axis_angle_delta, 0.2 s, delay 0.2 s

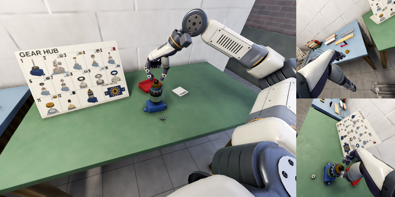R 455 -333 1034, 0 0 -100, 77 64 0, 27, tips 15 25 125, 23 67 125, 6 68 125, -10 40 66, -22 39 60. L 375 499 1090, 0 0 -100, -100 0 0, 96, tips 15 12 123, 21 -106 124, 4 -106 125, -13 -107 122, -28 -104 102. Base. Head -36 41. Camera 119 -49 1293, 62 -44 -65, -58 -81 0

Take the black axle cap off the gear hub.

right position: 0.0 0.0 -1.8; gripper: 2.7; thumb: 0.0 0.0 0.0; index: 0.0 0.0 0.0; middle: 0.0 0.0 0.0; ring: 0.0 0.0 -0.1; little: 0.0 0.0 -0.1
left position: 0.0 0.0 0.0
